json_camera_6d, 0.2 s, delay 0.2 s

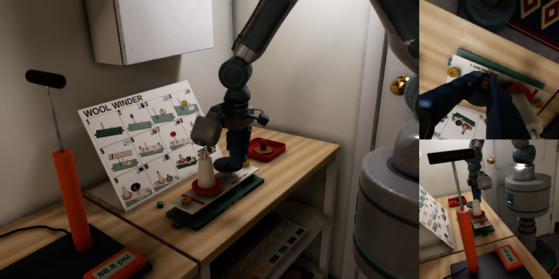R 73 63 951, 3 92 38, -57 33 -75, 14. Base. Camera 517, -6 -93 -37
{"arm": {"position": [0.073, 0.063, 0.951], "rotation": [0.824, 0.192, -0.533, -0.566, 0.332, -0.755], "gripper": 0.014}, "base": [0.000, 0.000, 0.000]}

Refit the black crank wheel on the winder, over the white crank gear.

{"arm": {"position": [0.074, 0.066, 0.953], "rotation": [0.824, 0.193, -0.532, -0.565, 0.333, -0.755], "gripper": 0.006}, "base": [0.000, 0.000, 0.000]}
